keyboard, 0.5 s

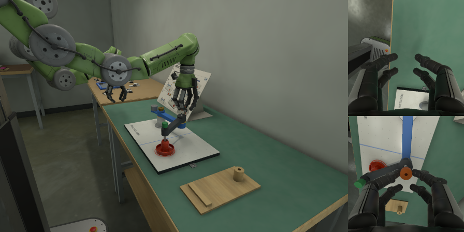R 55 290 813, 0 100 0, 74 0 67, 21, tips 18 -18 146, 18 19 147, -18 16 145, -18 -16 145. L -331 362 1135, -1 100 0, 81 1 58, 36, tips 18 26 146, 18 -26 146, -18 -26 147, -18 26 147. Base. Camera 461, 1 38 93, 100 -2 0

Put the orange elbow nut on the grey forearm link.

R> f4 w3 x15 thumb 0 -1 0 index 0 2 0 middle 0 3 1 ring 0 -2 1
